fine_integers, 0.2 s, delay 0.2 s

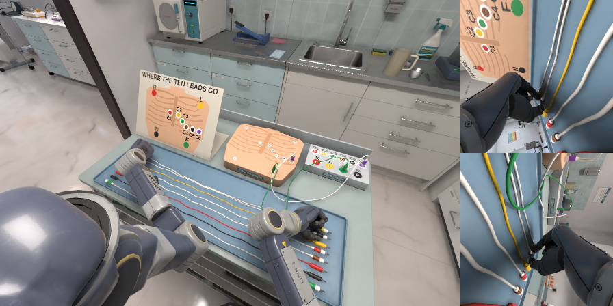R 444 -96 21, 1 -77 -64, 100 1 0, 3, tips 15 33 124, 16 60 125, 6 43 74, -10 40 66, -22 39 59. L 440 640 23, 0 77 -64, -100 0 0, 3, tips 15 -34 124, 16 -60 126, 6 -44 74, -10 -40 66, -21 -39 59. Base. Camera 106 38 618, 63 31 -71, 45 -90 0
44363,-9609,2136,16825,17066,-7911,316,1511,3334,12406,1576,5954,12535,627,4344,7437,-981,4030,6630,-2167,3939,5947,44046,63956,2259,-16961,17035,7918,289,1495,-3368,12395,1595,-5958,12584,622,-4355,7391,-960,-4050,6573,-2086,-3861,5942,0,0,0

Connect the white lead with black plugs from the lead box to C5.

44060,-9637,1287,16623,16906,-8135,336,1530,3307,12413,1620,6022,12550,620,4338,7439,-987,4058,6625,-2108,3894,5971,43694,63876,1336,-16782,16856,8192,340,1520,-3307,12399,1590,-5981,12590,616,-4357,7402,-963,-4028,6508,-2080,-3881,5877,-15,-11,0
